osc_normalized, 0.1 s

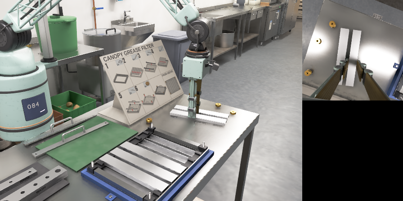R 861 306 904, 0 0 -100, 22 -98 0, 33. Base. Camera 1357 -640 1422, -56 73 -41, 79 61 0

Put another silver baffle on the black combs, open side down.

[0.000, 0.000, 0.016, 0.000, 0.000, 0.000, 0.73, 0.000, 0.000, 0.000]
